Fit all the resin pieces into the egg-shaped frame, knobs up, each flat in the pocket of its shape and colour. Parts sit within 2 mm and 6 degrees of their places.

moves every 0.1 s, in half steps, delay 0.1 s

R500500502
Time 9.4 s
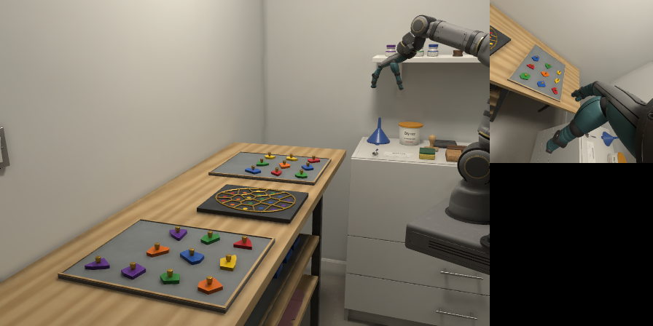C516 R617546634500600500428500570080t513490603i518589604m503590605e676528557

B504501505
B513503516
B527506532
B539510548
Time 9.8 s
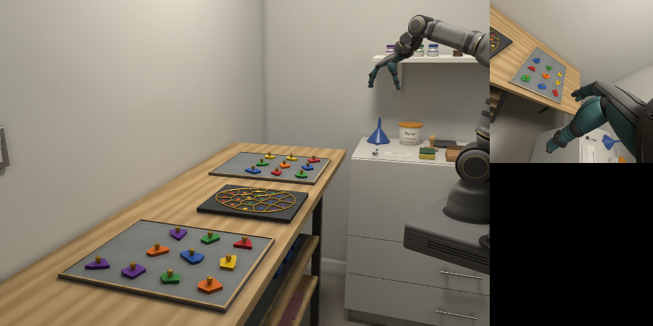C516 R609546634500600500425500567080t513490603i518589604m503590605e672528560

B549513561
B555515569
B559515572
B558515572
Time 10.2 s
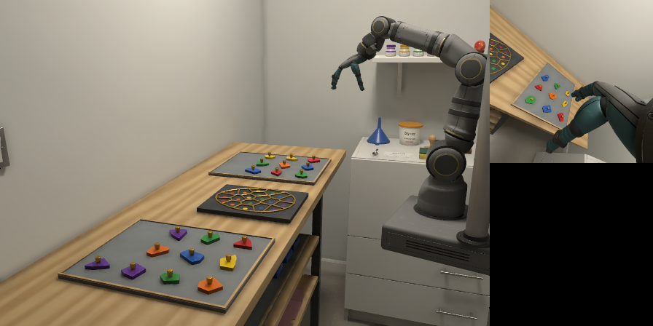C516 R579546632500600500416500554080t513490603i518589604m503590605e656528567

B554514567
B546513557
B536509544
B523506529
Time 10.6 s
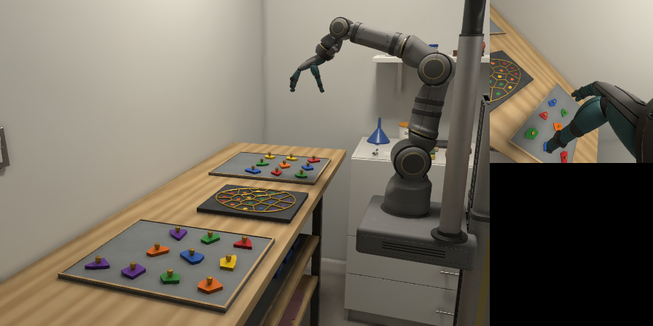C516 R543546622500600500407500537080t513490603i518589604m503590605e629528575

hold
hold
hold
hold
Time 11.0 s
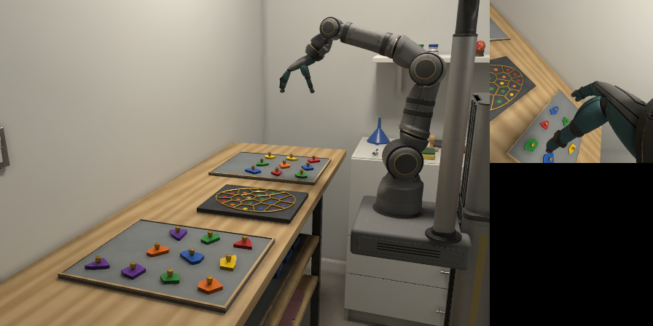C516 R541546621500600500406500534080t513490603i518589604m503590605e627528575

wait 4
Ri501500500
Rm501500500
Ri502500500m502500500
hold
hold
